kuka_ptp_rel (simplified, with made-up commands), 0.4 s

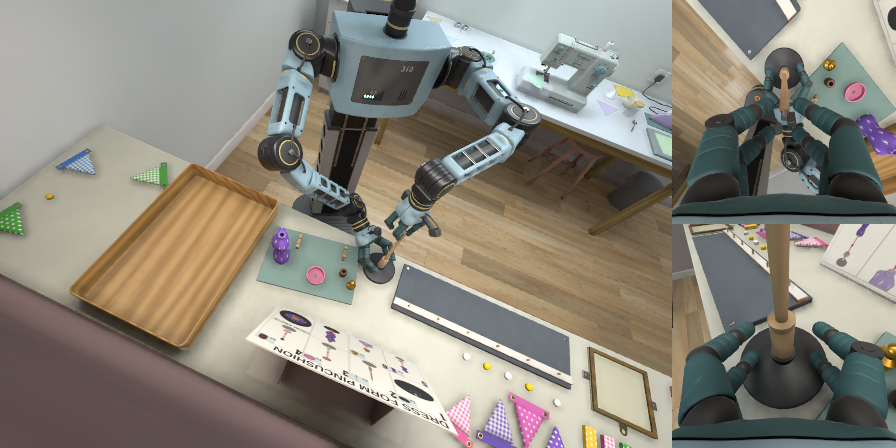R joints 64 22 -123 90 -29 -50 -149, 511 8 42, 79 44 -43, 48 -87 -1, 59, tips 19 -38 131, 19 37 131, -19 37 131, -19 -38 131. L joints 95 13 -96 79 -84 86 -5, 495 5 248, 0 0 -100, 33 -94 0, 18, tips 19 17 131, 19 -17 131, -19 -17 131, -19 17 131. Torso joints 777. Base. Camera 865 -350 937, -49 21 -85, 14 98 16

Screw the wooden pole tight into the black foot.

R: PTP_REL {A1 -0.16, A2 -0.10, A3 -0.02, A4 -0.27, A5 -0.17, A6 0.05, A7 0.15}
R: SET_middle({middle_x 0.0, middle_y 0.9, middle_z 0.1})
L: PTP_REL {A1 0.20, A2 -3.31, A3 -0.90, A4 -5.89, A5 1.17, A6 -0.27, A7 45.40}
L: GRIP(17.7)
SET_torso({t1 1.2})
